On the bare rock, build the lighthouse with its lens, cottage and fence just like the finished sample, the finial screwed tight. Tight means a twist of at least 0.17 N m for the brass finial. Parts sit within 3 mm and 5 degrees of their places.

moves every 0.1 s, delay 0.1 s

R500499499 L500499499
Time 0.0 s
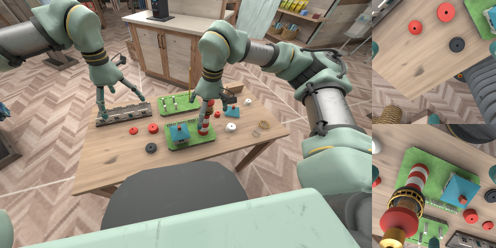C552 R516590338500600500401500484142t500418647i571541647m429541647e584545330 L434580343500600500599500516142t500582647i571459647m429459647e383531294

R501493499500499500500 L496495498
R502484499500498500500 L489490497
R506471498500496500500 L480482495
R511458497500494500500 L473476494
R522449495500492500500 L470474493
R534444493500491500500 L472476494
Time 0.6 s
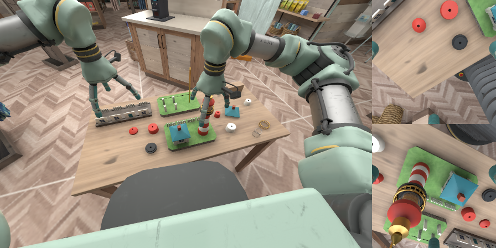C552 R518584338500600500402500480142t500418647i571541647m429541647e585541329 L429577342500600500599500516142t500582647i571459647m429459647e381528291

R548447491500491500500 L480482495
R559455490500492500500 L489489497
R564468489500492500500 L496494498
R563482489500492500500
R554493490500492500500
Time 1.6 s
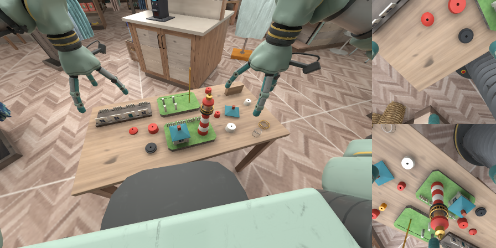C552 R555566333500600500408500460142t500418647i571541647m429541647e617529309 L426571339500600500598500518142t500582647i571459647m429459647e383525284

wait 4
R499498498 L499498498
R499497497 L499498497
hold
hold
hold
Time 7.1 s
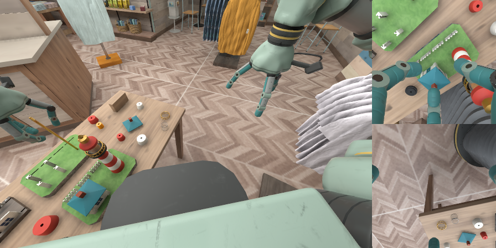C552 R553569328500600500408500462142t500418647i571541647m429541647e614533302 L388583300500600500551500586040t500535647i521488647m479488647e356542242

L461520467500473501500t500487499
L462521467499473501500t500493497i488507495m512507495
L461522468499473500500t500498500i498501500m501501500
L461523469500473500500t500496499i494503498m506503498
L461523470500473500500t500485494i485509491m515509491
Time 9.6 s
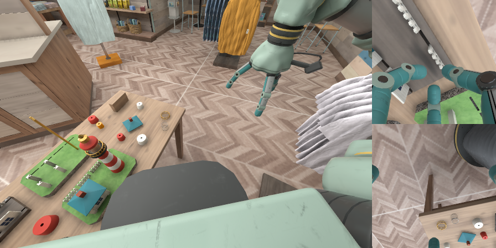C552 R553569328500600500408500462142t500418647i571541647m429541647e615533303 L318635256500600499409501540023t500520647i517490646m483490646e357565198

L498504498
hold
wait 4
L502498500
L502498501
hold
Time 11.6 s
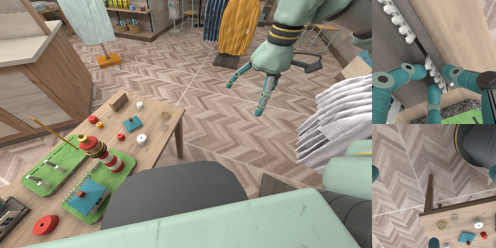C552 R553569328500600500408500462142t500418647i571541647m429541647e615533303 L318646256501600500407501538023t500520647i517490646m483490646e356565201

hold
hold
hold
Lt500496500i497502500m503502500
Lt500495500
Lt500495500i497502500m504502500
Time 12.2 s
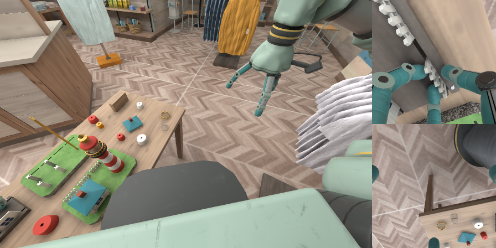C552 R553569328500600500408500462142t500418647i571541647m429541647e615533303 L318647256501600500407501538020t500518647i516491646m484491646e356565201

Lt500500499i496502500m504502500
Lt500501499m504502500
Li496502500m504502500
Li496502500m504502500
Li496502500m504502500
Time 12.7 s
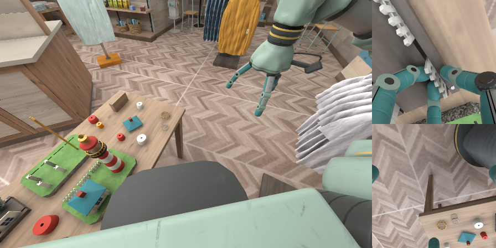C552 R553569328500600500408500462142t500418647i571541647m429541647e615533303 L318647256501600500407501538013t500518646i511494646m489494646e356565201

Lt500501500i496502500m504502500
Li496502500m504502500
Li496502500m504503500
Li499501499m501501499
Lt500491497i489506493m511507493
Lt500483493i480512485m520512485
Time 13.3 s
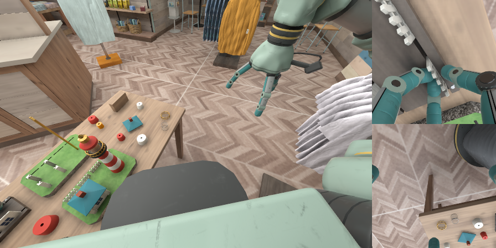C552 R553569328500600500408500462142t500418647i571541647m429541647e614533303 L318647256501600500407501538007t500519646i507496647m493496647e356565201

Lt500480489i475514479m526514479
Lt500502501i498500499m502500499
Lt500495498i489506493m512506493
Lt500487493i480511485m521511484
L501497500t500482490i475513480m525514479
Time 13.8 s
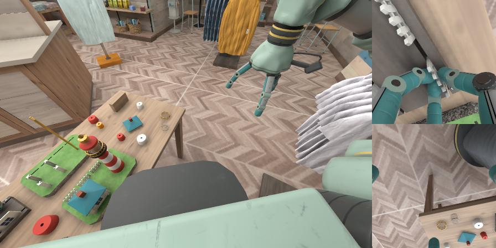C552 R553569328500600500408500462142t500418647i571541647m429541647e614533303 L318647256501600500407501538002t500514645i506497646m494497646e356565201

L501492500e499494501
L501486500i476513481e499492500
L501482501
L501481503500502500500
L500483507500504500500m525513480
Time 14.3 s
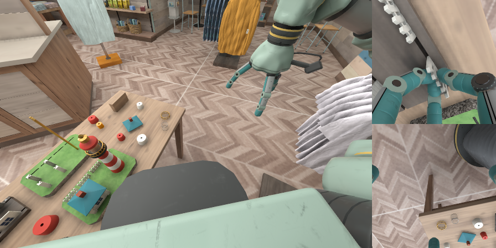C552 R553569328500600500408500462142t500418647i571541647m429541647e614533303 L318644256501600500407501538000t500512644i505498645m495498645e356563201

L500486510500507500500
L500488513500511500500
L500490516501515500500
L501491518501519500500
L501491520501521500500
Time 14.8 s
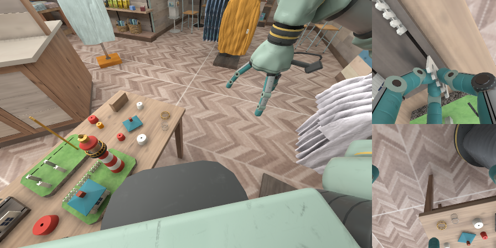C552 R553569328500600500408500462142t500418647i571541647m429541647e614533303 L318640259501600500411501545000t500513644i505498645m495498645e355562203

L502491521500524500500
L502492523500525500500
L502493524500526500500
L503493525501526500500
L503493524501527500500
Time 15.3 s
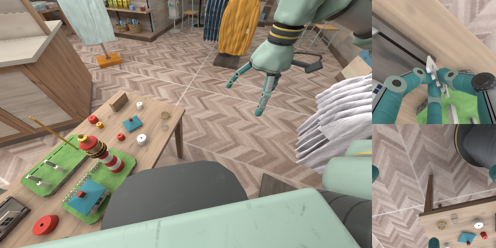C552 R553569328500600500408500462142t500418647i571541647m429541647e615533303 L318637268501600500430501571000t500513644i505498645m495498645e354560210

L504494524501527500500
L505494524501527500500
L505494525501526500500
L505494525500526500500
L506495525500526499500e499493528
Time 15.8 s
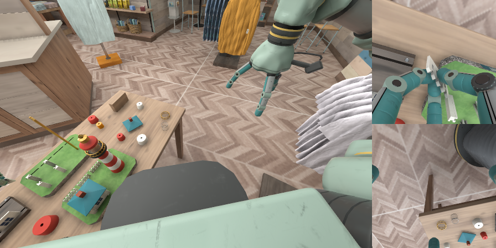C552 R553569328500600500408500462142t500418647i571541647m429541647e615533303 L319635278502600501459500591000t500513644i505498645m495498645e353558219

L506496524500527499500e500493528
L507496524500527499500e501492529
L507496524500527500500
L508496524500527500500
L508496525501527500500
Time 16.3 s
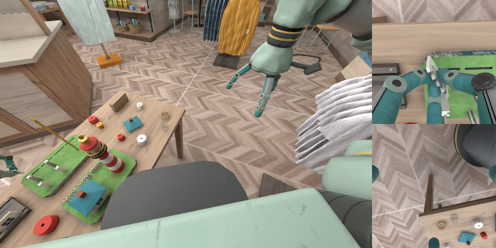C552 R553570328500600500408500462142t500418647i571541647m429541647e615534303 L321635287503600500493501600000t500513644i505498645m495498645e353556228

L509496525501527500500
L508497524500526500500
L509497524500526500500
L510497524500526499500
L510497523500527499500
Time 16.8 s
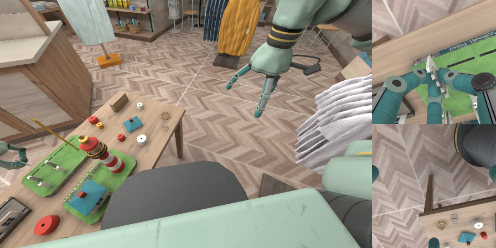C552 R553570328500600500408500462142t500418647i571541647m429541647e615534303 L324635297503600499528500596000t500513644i505498645m495498645e354556237

Re499500500 L511497523500527499500e506496529
L511498523500527500500
L511498523500526500500
L511497523500526500500
L512498523500526500500
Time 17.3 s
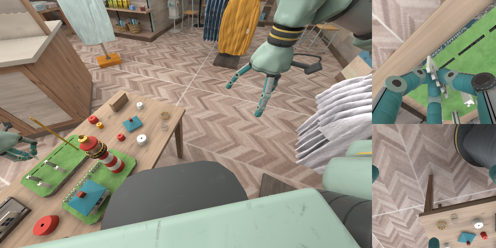C553 R555566330500600500408500460142t500418647i571541647m429541647e618529306 L330630304504600497558500581000t500513644i505498645m495498645e360550246

L513499523500527500500
L513499523500527500500
L514499522500527500500
L514500522500527500500
L514500521500527500500
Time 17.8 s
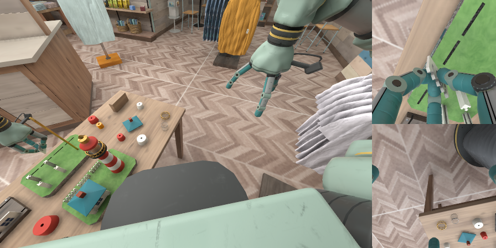C552 R553570327500600500408500462142t500418647i571541647m429541647e615533302 L332634315503600496583500555000t500513644i505498645m495498645e359554256

L514501521499527500500
L514501519499526500500
L514501518499526500500
L513501517500526500500
L512502515500527500500
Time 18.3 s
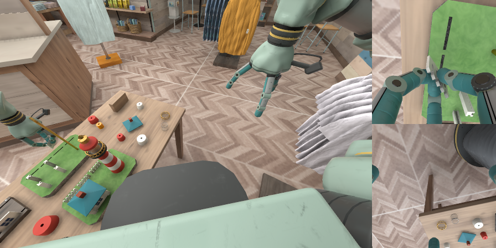C552 R553570327500600500408500462142t500418647i571541647m429541647e615533302 L337635323501600494597500523000t500513644i505498645m495498645e362554264

L512502514500527500500
L512503512500526500500
L511503511500525500500
L510504510500523500500
L509504508500521500500
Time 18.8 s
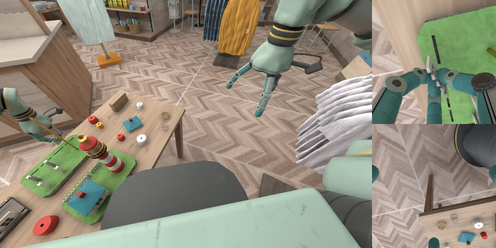C552 R553570327500600500408500462142t500418647i571541647m429541647e615533302 L341636328499600494599500488000t500513644i505498645m495498645e365555269

L507504506500518500500
L506504505500514500500
L504504503500510500500
L503504502500507500500
hold
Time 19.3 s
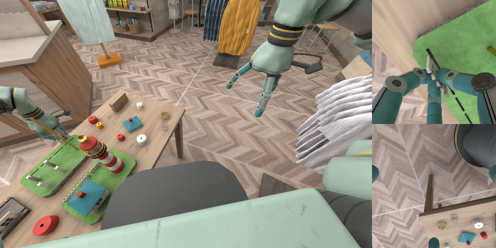C552 R553570327500600500408500462142t500418647i571541647m429541647e615533302 L343639331498600494594500466000t500513644i505498645m495498645e366556271

hold
hold
hold
L501502499
L500506499500500499500
L500508500
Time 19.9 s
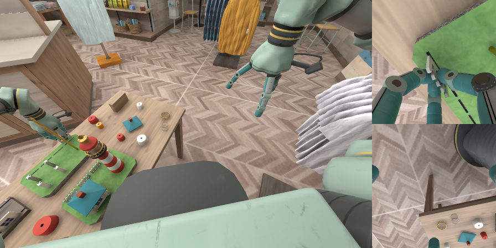C552 R553570327500600500408500462142t500418647i571541647m429541647e615533302 L343640332498600494593500462000t500513644i505498645m495498645e367557272

L500507500
L501504500
L501502500
L501501499501500499500
L501501499502500499500
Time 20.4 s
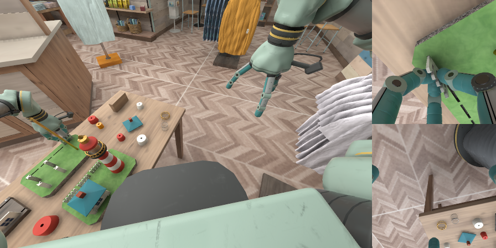C553 R555566330500600500408500460142t500418647i571541647m429541647e617529305 L346639331499600494593499464000t500512644i505498645m495498645e371555272

L501501498504500498500
L501501497504500498500
L501501497504500499500
hold
hold
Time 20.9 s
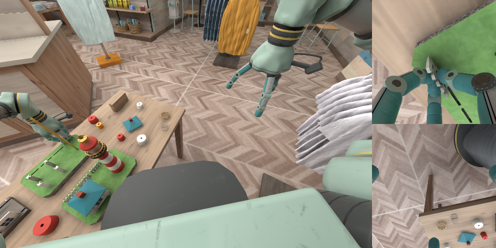C552 R553570327500600500408500462142t500418647i571541647m429541647e615533302 L343644332501600498593498462000t500512644i505498645m495498645e366560271

hold
L501498499
hold
hold
L500500499500500499500
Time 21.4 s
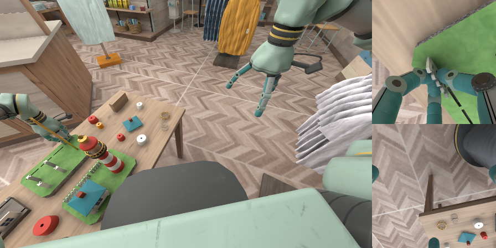C552 R553570327500600500408500462142t500418647i571541647m429541647e615533302 L343644332501600499593499462000t500512644i505498645m495498645e366559270

L500502498500500498500
L500504498
L500503498
hold
hold
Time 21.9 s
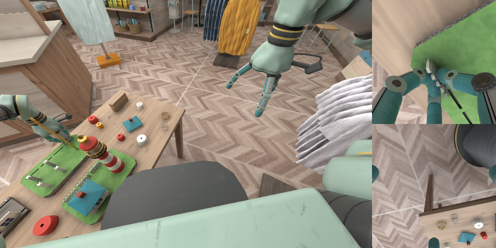C552 R553570327500600500408500462142t500418647i571541647m429541647e615533302 L343645332502600499593497462000t500512644i505498645m495498645e366561271

L501499499
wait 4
Lt500488494i481510486m520510486
Lt500492496i485508490m516508490
Lt500494497i488506492m513507492
Lt500496498i490505494m511505493
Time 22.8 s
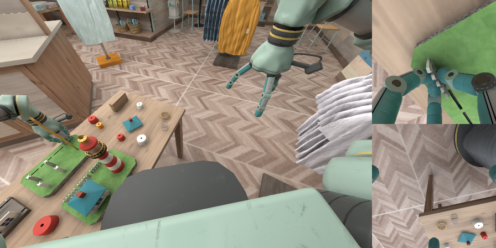C552 R553570327500600500408500462142t500418647i571541647m429541647e615533302 L343645332502600499593497462000t500513645i505498645m495498646e366561271

Lt500496498i491504495m509504494
Lt500497499i492503496m508504495
Lt500497499i493503496m507503496
Lt500498499
Lt500498499i495502497m505502497
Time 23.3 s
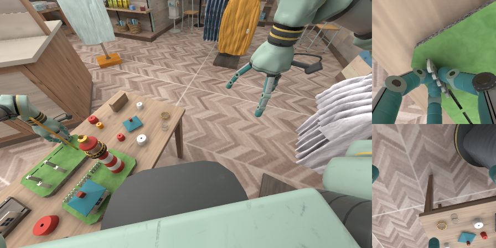C552 R553570327500600500408500462142t500418647i571541647m429541647e615533302 L343645332502600499593497462002t500514645i506498646m494498646e366561271

Lt500499499i498501499m502501499
Lt500501500i501500500m499500500
Lt500502500i502499500m498499500
Lt500503500i503498500m497498500
Lt500504500i504498500m497498500
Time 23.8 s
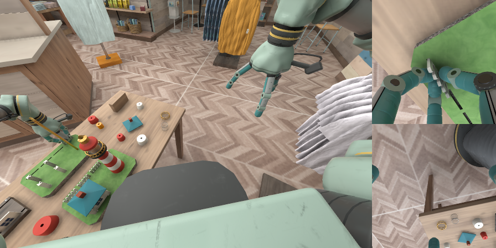C552 R553570327500600500408500462142t500418647i571541647m429541647e615533302 L343645332502600499593497462006t500516645i508497646m492497646e366561271

Lt500506500i509494500m491494500
Lt500503501
Lt500500501i506495501
hold
L501497499
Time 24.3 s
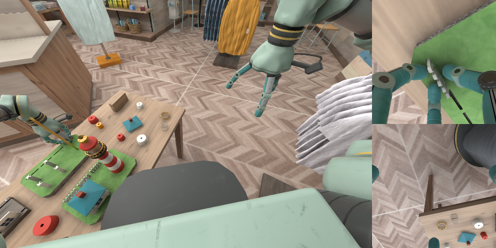C552 R553570327500600500408500462142t500418647i571541647m429541647e615533302 L343645332502600499593497462022t500521646i516491646m484491646e366561271

L501491499
L501483499i501499500
L500473498m499499500
L499468496
L496470492500498500500
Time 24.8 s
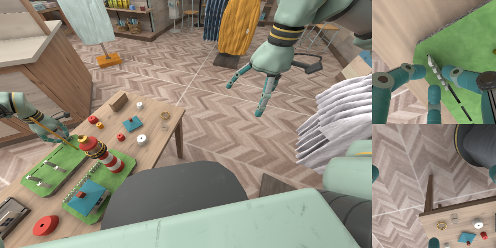C553 R555566330500600500408500460142t500418647i571541647m429541647e617529305 L345637331502600499593497464023t500520646i517490646m483491646e369555269

L493476487500496500500
L489483482500492500500
L487488479500489500500
L485490476500485500500
L485492474500482500500
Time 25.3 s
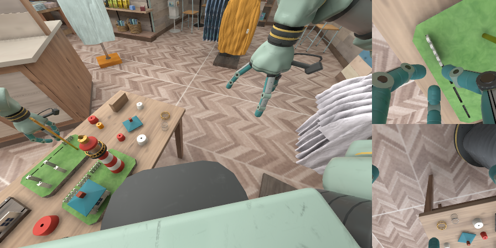C552 R553570327500600500408500462142t500418647i571541647m429541647e615533302 L340634328502600499595497468024t500520646i517490646m482490646e362554264

L485492473500478500500
L485494473500475500500
L486494473500474500500
L486495472500473500500
L487495472500473500500
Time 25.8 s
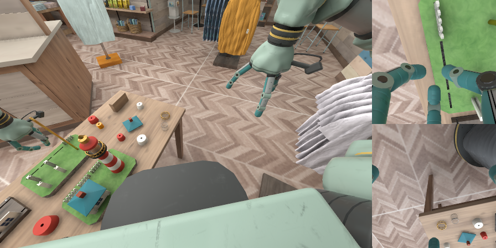C552 R553570327500600500408500462142t500418647i571541647m429541647e615533302 L333631317503600500600497499024t500520646i517490646m482490646e358553255

L487496472500473501500
L487496472500473501500e494498479
L487496472500473501500
L488497471500473500500
L489497471500473500500
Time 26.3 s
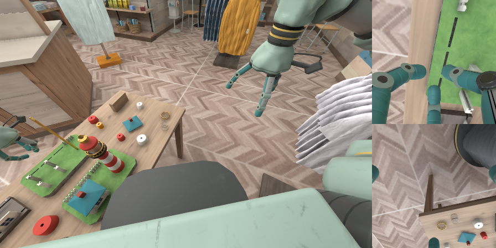C552 R553570328500600500408500462142t500418647i571541647m429541647e615533302 L328630307502600501594498534024t500520646i517490646m482490646e355552245

L489497471500473500500
L489497471500473500500
L490497471500473500500
L490497471499473500500
L490497470499472500500
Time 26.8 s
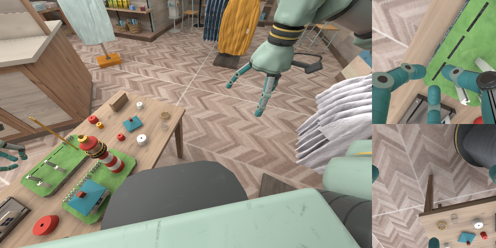C552 R553569328500600500408500462142t500418647i571541647m429541647e615533302 L323630296502600502576498565024t500520646i517490646m482490646e353553235

L491498470499473501500
L491498470500473501500
L491499470500473501500
L492499470500473500500
L492499470500473500500
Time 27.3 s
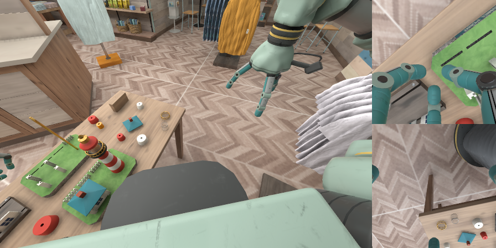C552 R553569328500600500408500462142t500418647i571541647m429541647e615533302 L319630286500600501551499586024t500520646i517490646m482490646e353555225

L492499470500473500500
L493499470500472500500
L493499470499473500500
L494499470499473500500
L494500469499473500500
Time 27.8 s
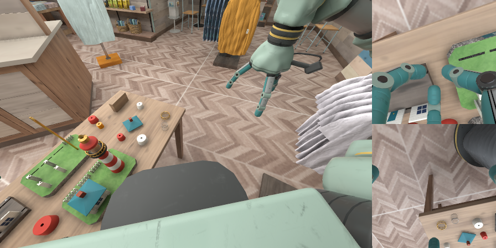C552 R553569328500600500408500462142t500418647i571541647m429541647e615533302 L316630276500600501517499598024t500520646i517490646m482490646e353558216

L494500469500473500500
L495500469500473500500
L495500469500473500500
L496501469499473500500
L496501470500473500500
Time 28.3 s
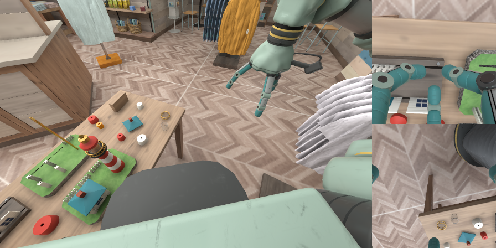C552 R553569328500600500408500462142t500418647i571541647m429541647e615533303 L313631263500600501478499598024t500520646i517490646m482490646e354560207

L496502470500473500500
L496502469500472500500
L497502470499472500500e506510482
L498503471499473500500e506511483
L499503473499473500500e506510484
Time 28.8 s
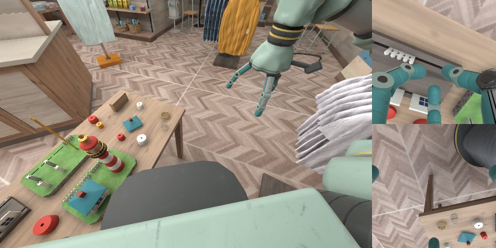C552 R553569328500600500408500462142t500418647i571541647m429541647e615533303 L311632253500600501448500585024t500520646i517490646m482490646e356563199

L499504475500473500500
L500504476500473500500
L500504479500474500500
L500504481500476500500
L500504483500479500500
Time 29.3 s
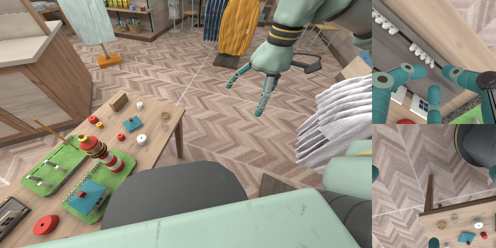C552 R553570328500600500408500462142t500418647i571541647m429541647e615533303 L310634243500600500419500559024t500520646i517490646m482490646e359566193

L500505486500482500500
L501505488500485500500
L501505491500489500500
L501505494500493500500
L501503496500496500500
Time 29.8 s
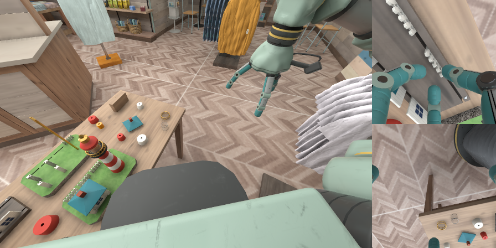C552 R553570328500600500408500462142t500418647i571541647m429541647e615533303 L310637238500600500409500540024t500520646i517490646m482490646e360568190

hold
hold
hold
L502503499
L503509499
L503516499500499501500e500509502
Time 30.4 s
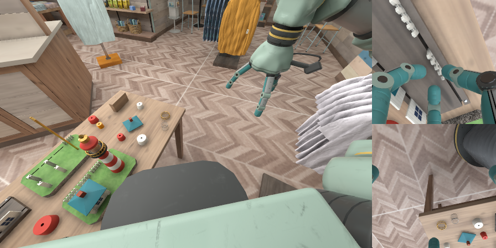C552 R553570328500600500408500462142t500418647i571541647m429541647e615533303 L310638238500600500408500538024t500520646i517490646m482490646e360568189

L502521499
L501522499
L501520499500500500500
L501513500
hold
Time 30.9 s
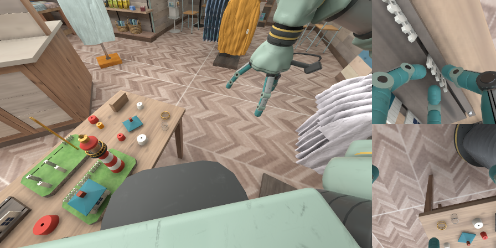C552 R553569328500600500408500462142t500418647i571541647m429541647e615533303 L310645237500600500407500537024t500520646i517490646m482490646e360571190

hold
hold
hold
Lt500497500i497502500m503501500
Lt500496500
Lt500501500i496502500m503502500
